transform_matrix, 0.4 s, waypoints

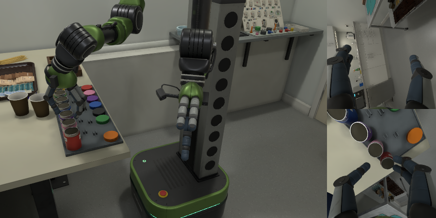R 537 231 871, -1 0 -100, -83 56 1, 51, tips 0 -35 145, 12 34 147, -12 33 147. L 323 600 952, 48 75 -46, -25 -38 -89, 126, tips 0 75 145, 12 -74 147, -12 -74 147. Base. Camera 573 1020 1306, -36 -79 -50, -91 41 3
right matrix: -0.564 -0.826 -0.013 0.537 -0.826 0.564 -0.002 0.231 0.009 0.010 -1.000 0.871; gripper: 0.051; thumb: 0.000 -0.035 0.145; index: 0.012 0.034 0.147; middle: -0.012 0.033 0.147
left matrix: 0.841 -0.247 0.482 0.323 -0.541 -0.383 0.748 0.600 0.000 -0.890 -0.456 0.952; gripper: 0.126; thumb: 0.000 0.075 0.145; index: 0.012 -0.074 0.147; middle: -0.012 -0.074 0.147
base: 0.000 0.000 0.000

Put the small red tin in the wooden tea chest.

right matrix: -0.520 -0.854 -0.006 0.540 -0.854 0.520 -0.002 0.261 0.004 0.004 -1.000 0.849; thumb: 0.000 -0.034 0.145; middle: -0.012 0.033 0.146
left matrix: 0.841 -0.247 0.482 0.323 -0.542 -0.383 0.748 0.600 0.000 -0.890 -0.456 0.952
